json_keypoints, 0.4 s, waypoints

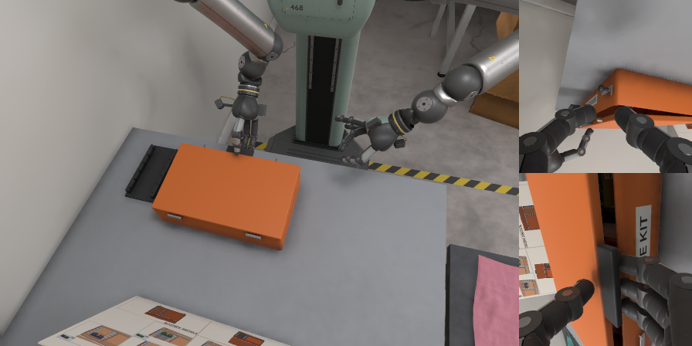R 486 -135 106, 77 2 -64, -64 1 -77, 20, tips 0 -20 145, 23 18 147, 0 18 147, -23 19 147. L 442 154 117, 23 -71 -67, 95 31 0, 16, tips 0 18 145, 23 -103 129, 0 -16 147, -23 -102 129. Base. Camera 1038 165 896, -51 -23 -83, -29 95 -9
{"right": {"points": [393.3, -136.6, 182.2, 498.7, -134.9, 121.4, 473.1, -134.6, 90.3], "thumb": [0.0, -19.6, 145.3], "index": [23.0, 18.2, 146.7], "middle": [0.0, 18.5, 146.8], "ring": [-23.0, 18.7, 146.8]}, "left": {"points": [414.6, 238.4, 197.4, 459.1, 159.2, 117.0, 424.7, 148.1, 117.0], "thumb": [0.0, 17.6, 144.9], "index": [23.0, -102.6, 129.2], "middle": [0.0, -16.3, 146.5], "ring": [-23.0, -102.5, 128.9]}, "base": [0.0, 0.0, 0.000]}

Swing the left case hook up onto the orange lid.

{"right": {"points": [392.7, -137.6, 179.5, 498.3, -135.7, 119.1, 473.2, -135.2, 88.3], "thumb": [0.0, -19.7, 145.2], "index": [23.0, 18.1, 146.5], "middle": [0.0, 18.1, 146.7], "ring": [-23.0, 18.3, 146.7]}, "left": {"points": [414.6, 238.0, 197.9, 459.0, 158.7, 117.4, 424.8, 147.7, 117.4], "thumb": [0.0, 17.4, 144.8], "index": [23.0, -101.8, 129.9], "middle": [0.0, -16.7, 146.4], "ring": [-23.0, -102.3, 129.3]}, "base": [-0.1, -0.1, 0.000]}
